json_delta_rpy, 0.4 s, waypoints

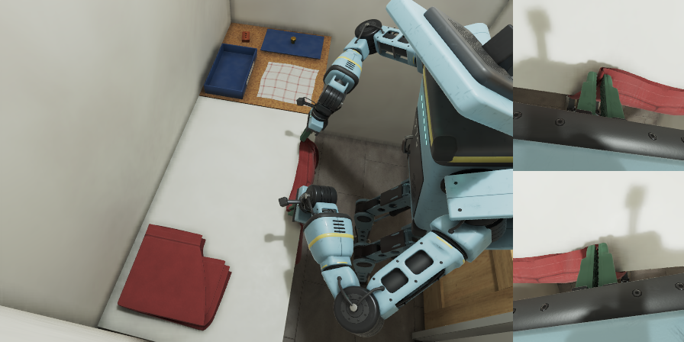R 423 -174 59, 32 17 -93, 0 -98 -18, 3. L 422 154 62, 32 -16 -93, 0 -99 17, 8. Base. Camera 457 622 1059, 10 -51 -85, -98 -20 0

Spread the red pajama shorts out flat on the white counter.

{"right": {"position": {"x": 52.9, "y": -1.1, "z": 0.5}, "rotation": {"roll": 0.1, "pitch": -1.9, "yaw": -0.6}, "grip": 0.01}, "left": {"position": {"x": 53.7, "y": -0.9, "z": 0.7}, "rotation": {"roll": -0.3, "pitch": -1.4, "yaw": 0.0}, "grip": 0.05}, "base": {"forward": 0.2, "left": -0.2, "turn_left": 0.0}}
